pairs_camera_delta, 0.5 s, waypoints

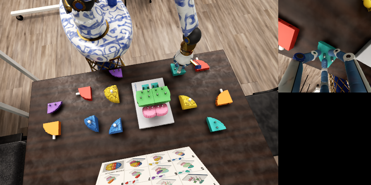R 228 -140 894, 3 38 92, -98 18 -4, 24, tips 0 -20 147, 17 10 146, -17 10 147. Base. Camera 1566, -3 -38 -92

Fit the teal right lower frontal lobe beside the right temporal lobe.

position x=+0 y=+0 z=+0 grip=-14 thumb thumb_x=+0 thumb_y=+8 thumb_z=+0 index index_x=-6 index_y=-3 index_z=+0 middle middle_x=+8 middle_y=-4 middle_z=+0 | base forward=+0 left=+0 turn_left=+0.0
